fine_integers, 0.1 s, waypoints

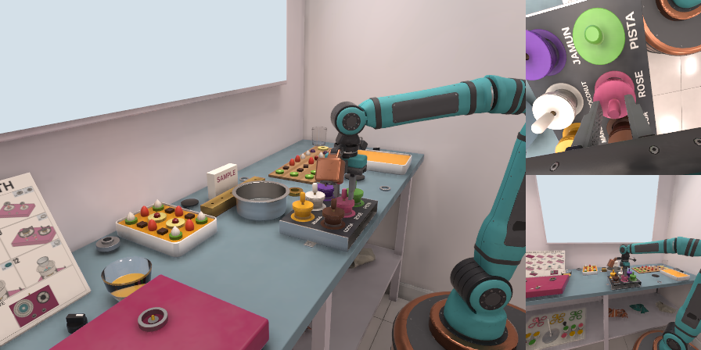R 373 330 105, 0 0 -100, -97 -26 0, 32. Base. Camera -202 1181 524, 69 -64 -33, -68 -73 -2
37348,32956,10464,24910,-19117,-14,3205,0,0,0

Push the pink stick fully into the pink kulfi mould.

37332,32924,10580,24886,-19099,-7,3205,42,6,-1
